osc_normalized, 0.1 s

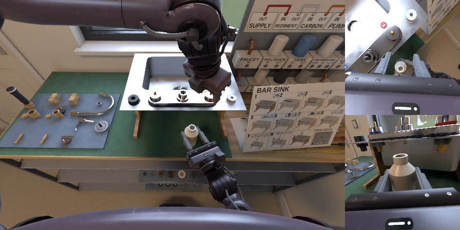R 411 -69 157, 92 40 0, 40 -92 -1, 50. L 446 -111 329, 24 -29 -92, -76 -65 1, 47. Base. Head 0 53. Camera 128 -1 646, 60 0 -80, 0 -100 0

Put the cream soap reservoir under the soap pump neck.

[0.033, -0.074, -0.011, -0.013, 0.000, -0.111, 0.27, 0.068, -0.115, -0.034, -0.028, -0.027, -0.044, 0.14, 0.000, 0.000, 0.000, 0.000, 0.000]
